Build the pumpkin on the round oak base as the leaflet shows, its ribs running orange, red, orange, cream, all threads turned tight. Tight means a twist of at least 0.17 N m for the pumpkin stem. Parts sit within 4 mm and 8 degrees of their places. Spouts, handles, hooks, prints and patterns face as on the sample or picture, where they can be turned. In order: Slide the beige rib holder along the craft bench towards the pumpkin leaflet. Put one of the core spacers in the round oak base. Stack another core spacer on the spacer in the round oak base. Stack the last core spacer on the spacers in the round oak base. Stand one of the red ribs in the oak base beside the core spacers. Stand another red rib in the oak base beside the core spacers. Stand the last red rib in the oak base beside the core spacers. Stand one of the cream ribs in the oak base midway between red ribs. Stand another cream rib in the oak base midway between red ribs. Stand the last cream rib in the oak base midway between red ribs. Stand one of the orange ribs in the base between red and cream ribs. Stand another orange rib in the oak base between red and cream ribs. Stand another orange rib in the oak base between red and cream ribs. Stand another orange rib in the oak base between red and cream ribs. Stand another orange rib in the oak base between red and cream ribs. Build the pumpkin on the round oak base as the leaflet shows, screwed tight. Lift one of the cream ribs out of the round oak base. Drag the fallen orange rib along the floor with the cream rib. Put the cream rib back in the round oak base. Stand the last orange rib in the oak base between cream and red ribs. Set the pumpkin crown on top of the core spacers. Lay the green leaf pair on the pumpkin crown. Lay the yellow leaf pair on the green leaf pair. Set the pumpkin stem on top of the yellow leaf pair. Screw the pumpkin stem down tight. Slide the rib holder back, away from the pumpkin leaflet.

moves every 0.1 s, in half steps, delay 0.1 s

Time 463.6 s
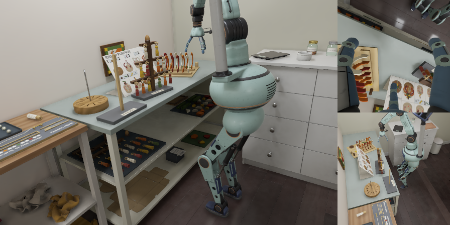C524 R546579681500600500433500426142t500418647i571541647m429541647e560458618

hold
B503499506
B510496520
B517492536
B521491542
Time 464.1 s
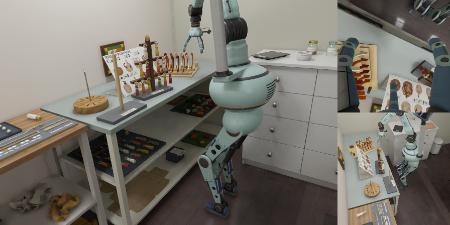C524 R541578682500600501436501423142t500418647i571541647m429541647e559458619

B517493535
B509496518
hold
hold
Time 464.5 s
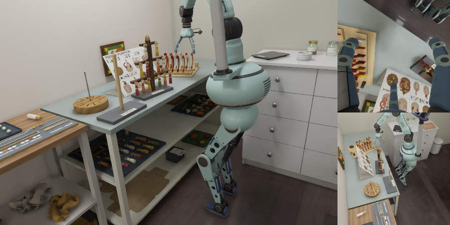C524 R529579686500600500443500418142t500418647i571541647m429541647e551458625

hold
hold
hold
hold
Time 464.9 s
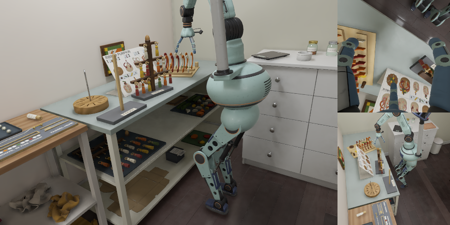C524 R530579685500600500443500418142t500418647i571541647m429541647e552458624

hold
R508504509500506502500t500511500i491495500m509495500
R518508517500512502500t500512500i490494500m510494500
R530514529500520502500t500511500i491495500m509495500
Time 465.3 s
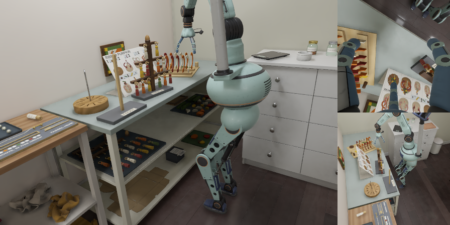C524 R531579686499600501440500420135t500425647i566538647m434538647e552459625

R540518539501526504500t500507499i491495499m509495499
R547522546501532506500t500506500i491495500m509495500
R550524549501534506500t500505500i491495500m509495500
R551526551501536506500t500506500i490494500m510494500
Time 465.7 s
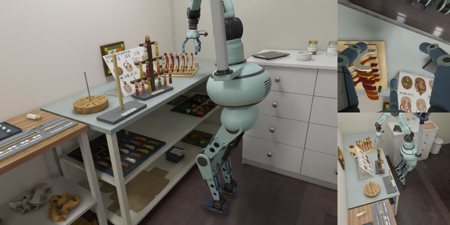C524 R540583695496600501425498434110t500435647i554531647m446531647e554461631

R551526553502536508500t500507500i490494500m510494500
R551526551500536508500t500508500i490494500m510494500
R551526551499536506500t500508500i490494500m510494500
R549528552499536506500t500508500i496498500m504498500
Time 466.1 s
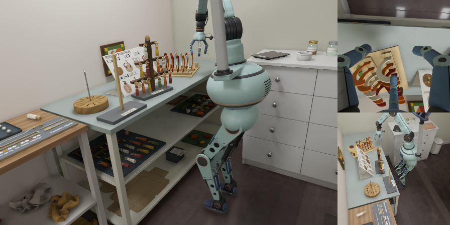C524 R551589706491600502410493457087t500444647i542524647m458524647e559467641

R547530552499536506500t500508500i496498500m504498500
R545530553499536506500t500508500i497498500m503498500
R543530553497534507500t500502500i495497499m505497499
R541532553497534507500t500514497i480488494m520488494
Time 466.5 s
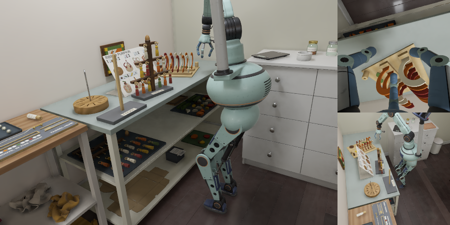C524 R562596719486599504402487485071t500454647i536521647m464521647e566476653

R536536552497536507500t500504499i495497499m505497499
R529540554498536509500t500516497i486492496m514492496
R521546555498534509500t500498502i510506503m490506503
R507558556497532507500t500496501
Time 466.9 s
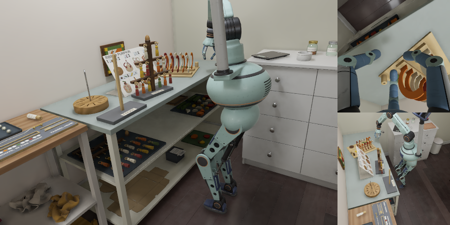C524 R568603730482598505402481509044t500465645i524514644m476514644e570484660

R490564553497530507500
R474562544497520505500t500497500
R465552531498512502500
R465538517
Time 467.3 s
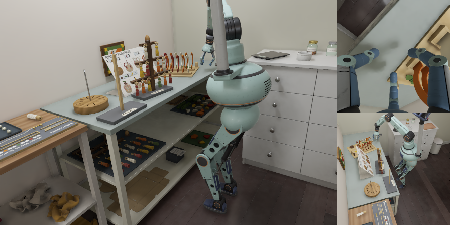C524 R565616740479598505406478527066t500459646i535520647m465520647e572499669

R473526507
R487512505
R496504501
hold
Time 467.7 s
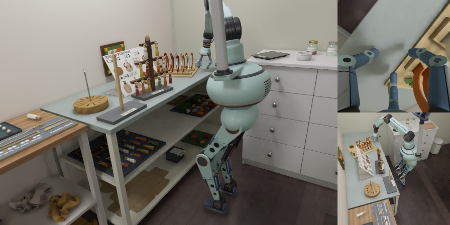C524 R560621742479597506407478528066t500459646i536520647m464520647e569505672

hold
R487494507
R472492515
R467500517502500500500
R468512514
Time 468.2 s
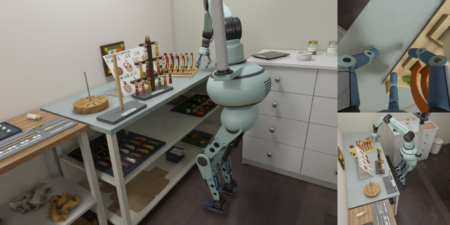C524 R557620744478597506407478528066t500459646i536520647m464520647e568505672

R468520512
R467528510
R471526510
R477522506t500505501i494497500m506497500
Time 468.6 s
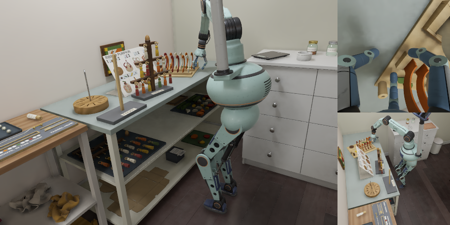C524 R550624746479597507407478528066t500459646i536520647m464520647e564510673

R489512504t500511501i489494500m511494500
Rt500512500
R500502498t500501499i498498499m503498499
R500504498t500503497i490495495m510494495
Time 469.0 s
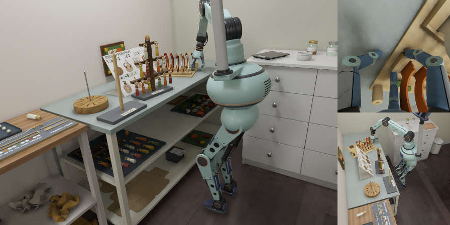C524 R547627747479597507407477528051t500469647i530517648m469517648e562513674

Rt500509495i481490491m520489491
Rt500515494i477487489m525487489
Rt500511496m524488490
Rt500504499i478490491
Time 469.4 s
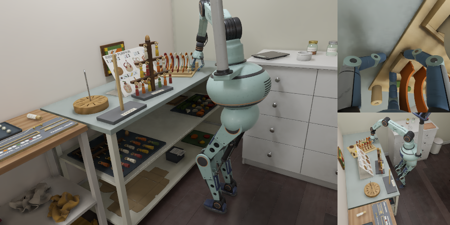C524 R546627747478597507407477528041t500479641i529513645m470513645e562513674

hold
hold
R505500495500502500500
R506500489
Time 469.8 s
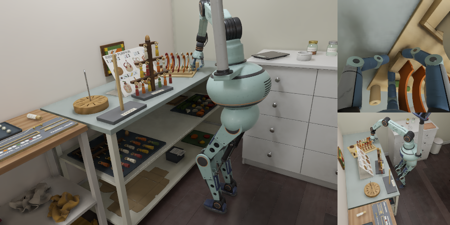C524 R547627747478597507407477528038t500481641i529510645m470511645e562513674

R508502480498504500500
R511500473498506500500
R512500465500506500500
R513500461500508498500
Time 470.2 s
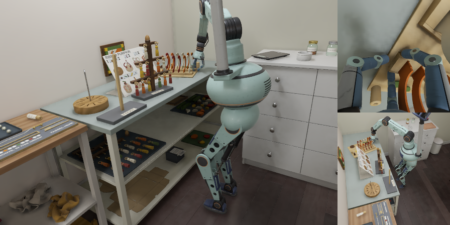C524 R548627744478597508408477531038t500481641i528510645m469511645e563510673

R514500457498510498500
R513500453498510500500
R515500450498510500500
R517500450500510500500
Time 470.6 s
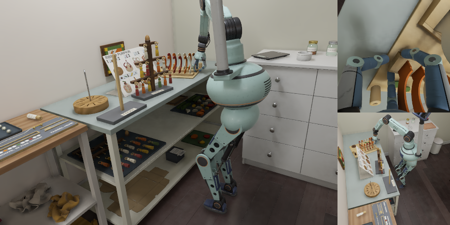C524 R550627736479597509410477537038t500481641i528509645m469510645e563503671

R515500450500510500500
R515500450498508498500
R515500450498508498500
R513500453498510500500
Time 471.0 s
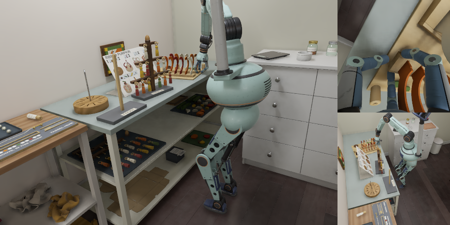C524 R553627726480597511413477544038t500481641i528509645m469510645e563497668

R514500455498510500500
R512500457500508500500
R511500461500506500500
R509500464498506500500
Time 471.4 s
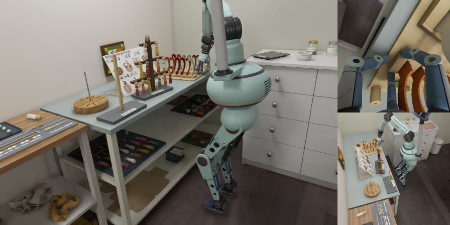C524 R555627717480597513416477549038t500481641i528509645m469510645e564492665

R508500470498504498500
R508500476498504498500
R507500482
R505500485500502500500
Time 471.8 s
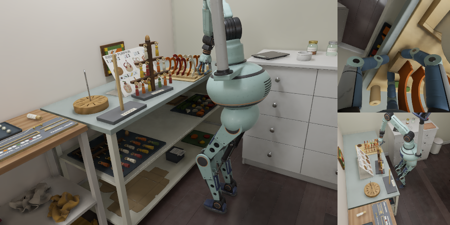C524 R557627711481597513418477553038t500481641i528510645m469510645e564490663

R504500489
hold
hold
hold
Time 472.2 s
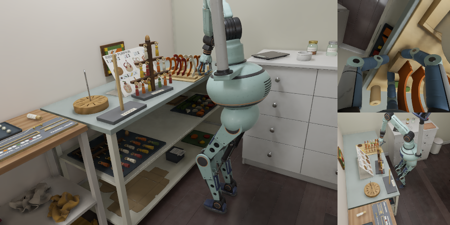C524 R557627710481597513419477553038t500481641i528509645m469510645e564489663

Ri479495492m522492491
R502500498t500496501i485498495m516495494
Rt500486504i496505500m505502499
Rt500480505i506511502m495508502
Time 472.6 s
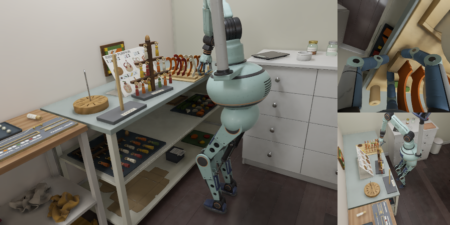C524 R558627709481597513419477553038t500480641i528509645m469509645e564489663

Rt500483504i508512502m493509502
Ri508510502m494509502
Ri504504501m498507501
Ri501501500m501504500
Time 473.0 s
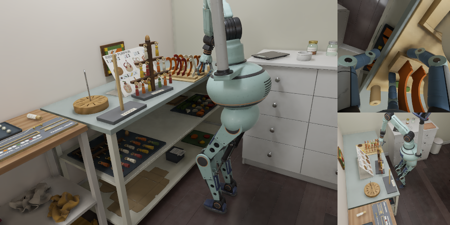C524 R558627709481597513419477553066t500460647i536521647m463518647e564489663

hold
Rm501500500
R500498500
hold
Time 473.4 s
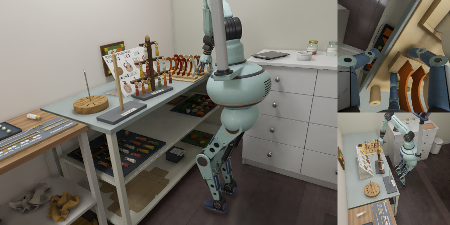C524 R558627709481597513419477553067t500459647i536521647m464521647e564489663

R500496500
R507490495
R514484489
R522478486
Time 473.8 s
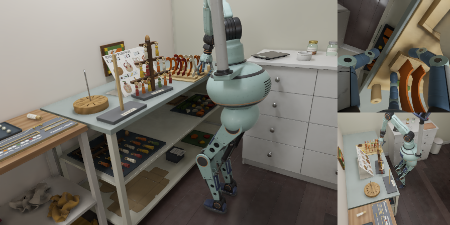C524 R559626708481597513419477553066t500459647i536521647m464521647e564488662

R526474485
R524476485
R518482488
R509490492
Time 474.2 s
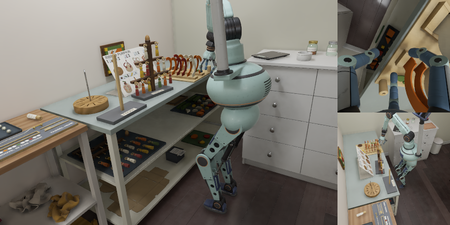C524 R564621705481597513419477553066t500459647i536521647m464521647e567483659

hold
hold
hold
R509492496t500511500i491494500m509494500
R519480490t500503499i496497499m505497499
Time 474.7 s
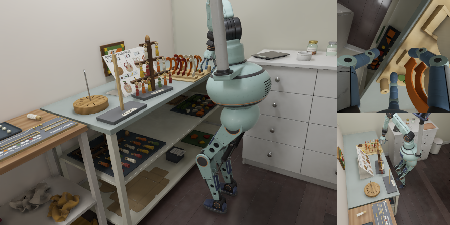C524 R564620705481597513418477553066t500459647i536521647m464521647e568482658

R530464488501500504500t500510497i487493496m513492496
R535454489503498506500t500505500i495498500m504497500
R535450491503498507500t500503501
R532454496503498507500t500498501i501501501m499501501
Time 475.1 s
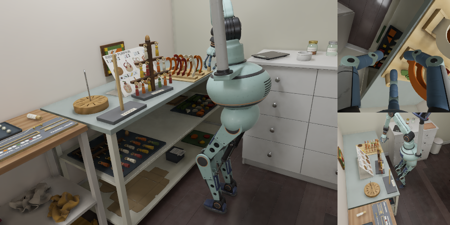C524 R571611702478597514419474552044t500470646i526515645m475514646e574474652

R525464501503498507500t500507498i490494497m511494496
R516474501503498506500t500500501i500499500m501500500
R508486500t500505499i495497498m506497498
Rt500497501i504502502m495503502
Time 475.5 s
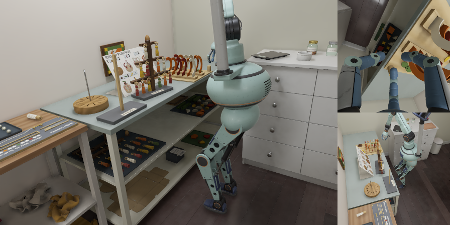C524 R576604702474595517419469550037t500472646i523513645m478512645e577471648

hold
hold
B502498500
Ri501501500 B507491500
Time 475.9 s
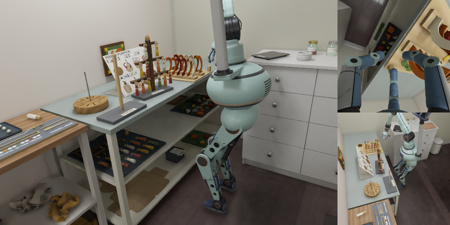C524 R576604702474595516419469550042t500470646i525514647m475514646e577471648

B513483500
B517477500
B518476500
B515480500
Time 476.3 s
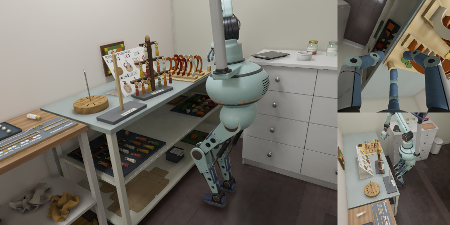C524 R575604710474595517419469550044t500470646i526515647m475515646e576471656

B509487500
hold
hold
hold
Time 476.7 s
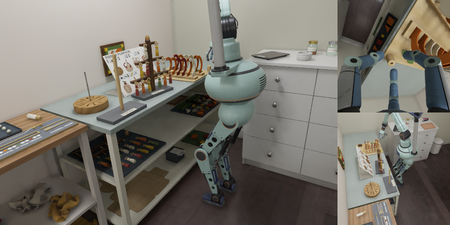C524 R575604718474595516419469551044t500470646i526515647m475515646e576471664

hold
hold
hold
hold
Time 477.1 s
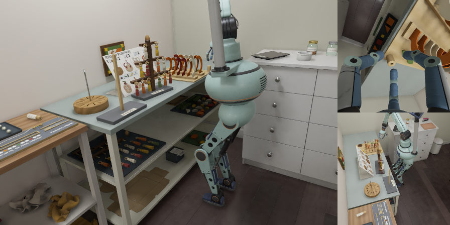C524 R575604717474595516419469550044t500470646i526515647m475515646e576471663

R500496508503498504500
R498492523506498509500
R499492537507496515500
R496494545510496519500
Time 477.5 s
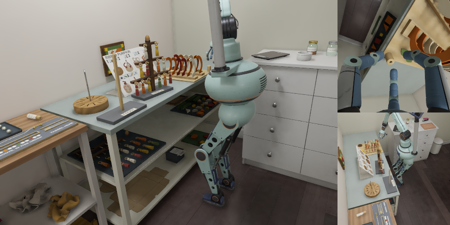C524 R575603719471594518420466549044t500470646i526515647m475515646e577472664

R495502550512496520500
R495514548512496520500
R497530539511496516500
R499540529508498511500
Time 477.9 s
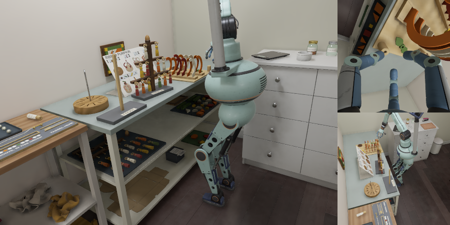C524 R574603730457587524424451543044t500470646i526515647m475515646e582478670

R499540516
R499530506502500502500
R500516500
hold
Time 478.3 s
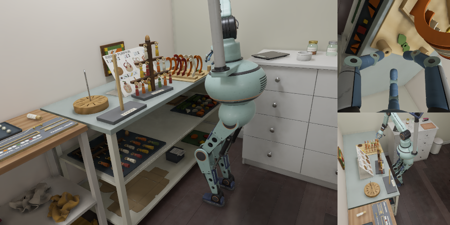C524 R573611734452584526426446540044t500470646i526515647m475515646e585486676

hold
hold
R500514502500498500500
R501530504
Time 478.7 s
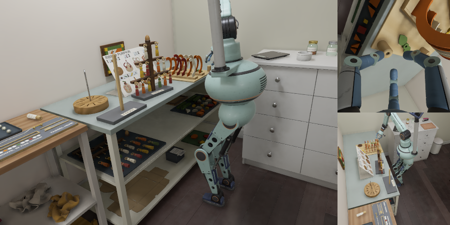C524 R573612734453584527426446540044t500470646i526515647m475515646e585486676

R501540504498498502500
R500540502
R502536500500500500500
R502528498
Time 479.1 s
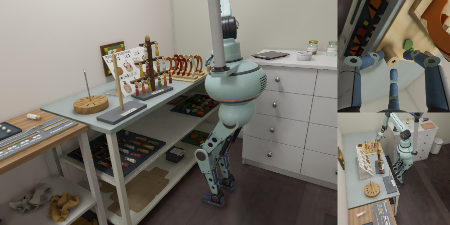C524 R574620735451584525426445540044t500470646i526515647m475515646e586492680

R500516500
hold
hold
Rt500505500i496497500m504498500
hold
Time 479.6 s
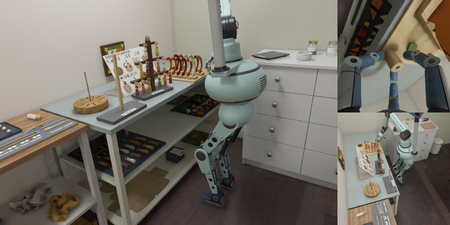C524 R574623735452584525426445540044t500470646i526515647m475515646e586495681

Rt500505500i496497500m504497500
Rt500505500i495498500m504497500
Rt500505500i495498500m504497500
Rt500505500i495498500m504498500
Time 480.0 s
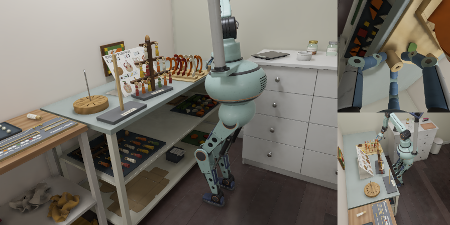C524 R574623735452584525426445540033t500476646i521512647m479512647e586495681

Rt500499500i495497500m501500500
Rt500503499i496497498m505497498
Rt500508496i490494494m511493494
Rt500510496i489493494m513493494
